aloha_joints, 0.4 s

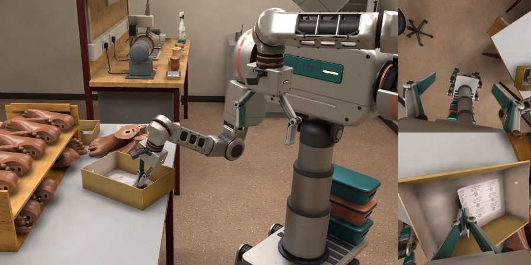R joints 7 5 11 112 108 139 -86, 450 -482 47, 9 -40 -91, 21 -89 41, 1. L joints 124 24 -104 99 -92 104 -143, 483 100 424, 0 0 -100, 0 -100 0, 144. Torso joints 368. Camera 1301 695 835, -65 -66 -38, -71 70 1
[2.168, 0.413, -1.820, 1.719, -1.610, 1.822, -2.495, 1.00, 0.118, 0.082, 0.192, 1.960, 1.877, 2.421, -1.495, 0.01, 0.368]

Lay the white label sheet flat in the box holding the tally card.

[2.168, 0.413, -1.820, 1.719, -1.610, 1.822, -2.495, 1.00, 0.113, 0.073, 0.208, 1.941, 1.923, 2.396, -1.474, 0.14, 0.368]
